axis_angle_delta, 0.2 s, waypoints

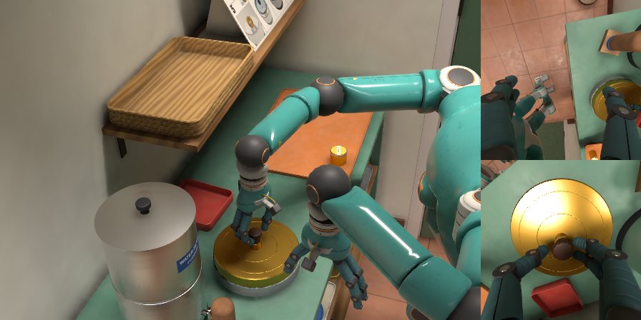R 551 100 110, 0 0 -100, 62 79 0, 37, tips 0 -28 145, 12 26 147, -12 26 147. L 384 337 227, 0 0 -100, 92 -40 0, 126, tips 0 75 145, 12 -74 147, -12 -74 147. Camera 372 1083 1087, 16 -78 -61, -99 -16 -6

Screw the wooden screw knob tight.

right position: 0.0 0.0 0.0; rotation: 0.00 0.00 -1.00 2.0; gripper: 2.8; thumb: 0.0 0.4 0.0; index: 0.0 -0.5 0.0; middle: 0.0 -0.5 0.0
left position: 0.0 0.0 0.0
